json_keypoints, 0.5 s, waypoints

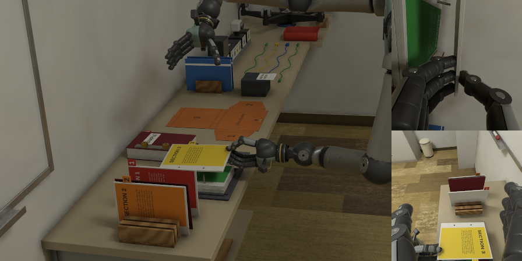R 689 78 410, 1 88 -48, 100 -1 -1, 126, tips 0 -75 145, 23 74 147, 0 74 147, -23 74 147. L 591 53 105, 100 -1 -2, 2 13 99, 0, tips 0 9 144, 23 -8 146, 0 -7 146, -23 -7 145. Base. Camera 157 1902 956, 26 -89 -38, -96 -26 -6
{"right": {"points": [687.7, -27.5, 467.4, 615.5, 78.9, 410.7, 761.6, 77.2, 409.8], "thumb": [0.0, -75.3, 145.1], "index": [23.0, 73.7, 146.7], "middle": [0.0, 73.7, 146.7], "ring": [-23.0, 73.7, 146.7]}, "left": {"points": [470.7, 54.7, 107.9, 590.9, 54.5, 115.4, 590.5, 51.9, 95.5], "thumb": [0.0, 9.2, 143.9], "index": [23.0, -7.7, 145.6], "middle": [0.0, -7.3, 145.6], "ring": [-23.0, -6.8, 145.5]}, "base": [0.0, 0.0, 0.000]}

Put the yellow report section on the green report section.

{"right": {"points": [687.7, -27.5, 467.5, 615.5, 78.8, 410.7, 761.6, 77.1, 409.9], "index": [23.0, 73.6, 146.8], "middle": [0.0, 73.6, 146.8], "ring": [-23.0, 73.6, 146.8]}, "left": {"points": [473.5, 52.3, 90.5, 593.8, 53.1, 95.5, 593.0, 50.5, 75.7], "thumb": [0.0, -19.1, 125.8], "index": [23.0, 6.8, 139.2], "middle": [0.0, 7.3, 138.7], "ring": [-23.0, 7.7, 138.6]}, "base": [0.0, 0.2, 0.000]}
